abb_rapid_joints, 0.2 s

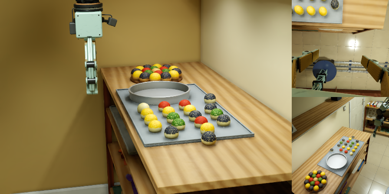R joints 26 34 116 0 30 -21, 631 -298 233, 0 0 -100, -9 -100 0, 158. Torso joints 274. Base. Camera 520 -1829 630, 18 94 -28, 98 -19 -2
MoveAbsJ [26.4,33.8,116.4,-0.1,30.0,-20.9], vmax, fine, tool0;
g_MoveTo 157.6;
Set_torso [273.8];
Set_base [0.0,0.0,0.0];

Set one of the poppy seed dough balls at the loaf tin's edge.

MoveAbsJ [24.9,36.3,113.5,0.0,30.3,-11.9], vmax, fine, tool0;
g_MoveTo 117.7;
Set_base [0.0,-0.1,0.0];
